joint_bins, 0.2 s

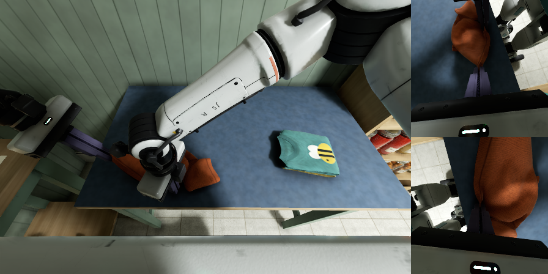R joints 108 -11 -116 102 -77 58 34, 293 92 15, 1 1 -100, 95 -32 0, 3. L joints 101 83 -105 121 -70 71 -67, 356 269 95, 0 -43 -90, -98 16 -7, 3. Torso joints 321. Base. Head 0 54. Camera 143 0 480, 58 0 -81, 0 -100 0

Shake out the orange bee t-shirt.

132 136 130 136 125 124 128 2 129 125 129 127 128 131 131 0 128 128 128 128 128 128
